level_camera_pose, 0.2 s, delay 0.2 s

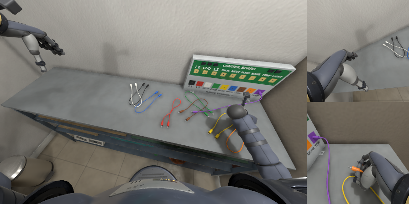R 536 557 315, 28 82 50, 87 0 -50, 1, tips 17 34 106, 19 57 109, 7 45 62, -10 42 56, -22 42 51. L -381 208 369, 0 100 0, 3 0 -100, 96, tips 15 12 123, 21 -106 124, 4 -106 125, -13 -107 122, -28 -104 102. Base. Head -2 52. Camera 596, 0 79 62, 100 0 0
R634639329528582550587500450001t500500500i500500500m500500500r500500500l500500500 L405552342500600500503500400096t500500500i500500500m500500500r500500500l500500500 B500500500 E500500

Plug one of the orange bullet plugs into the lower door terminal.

R634638329528582550587500450000t502514492i502484489l501499501
